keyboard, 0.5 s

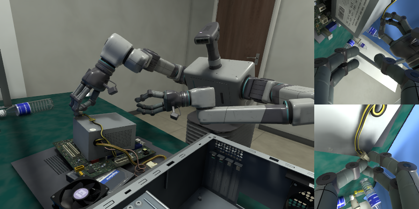R -245 207 538, -51 82 -25, -26 -43 -86, 0, tips 0 -7 143, 12 10 146, -12 -2 143. L -51 204 623, -99 15 -3, -11 -85 -52, 23, tips 0 21 146, 12 -20 147, -12 -20 147. Camera 355, 2 31 95, 100 -5 0

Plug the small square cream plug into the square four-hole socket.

R> d54 f1 w32 k1 q13 l6 thumb 0 6 -3 index 0 -6 -4 middle 0 -4 -3
